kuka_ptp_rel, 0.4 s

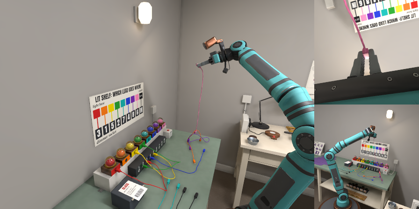R joints 35 -21 83 50 70 -47, 496 -107 628, 89 25 -37, -28 96 -1, 12. Camera 6 828 681, 64 -71 -29, -74 -67 1

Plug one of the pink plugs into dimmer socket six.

PTP_REL {A1 -0.53, A2 -0.61, A3 0.56, A4 -0.39, A5 -0.31, A6 0.37}
GRIP(0.0)
